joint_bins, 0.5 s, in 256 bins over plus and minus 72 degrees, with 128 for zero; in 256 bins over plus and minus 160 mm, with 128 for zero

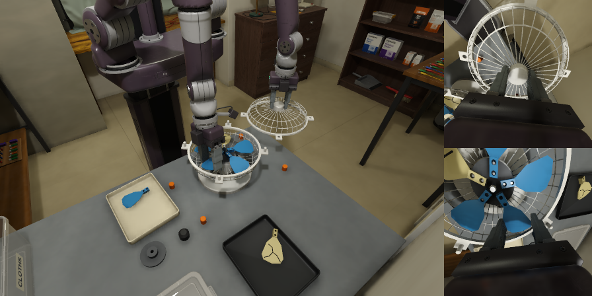R joints -12 47 10 122 41 -13 66, 407 -149 123, 20 -11 -97, 97 -7 21, 53. L joints 6 24 43 96 1 17 -59, 393 222 147, -1 -1 -100, 79 61 -1, 41. Torso joints 825. Base. Camera 783 -473 632, -52 52 -68, 71 70 -2

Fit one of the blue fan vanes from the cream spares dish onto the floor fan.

127 128 128 128 128 128 129 116 128 128 128 128 128 128 128 84 128 128 128 128
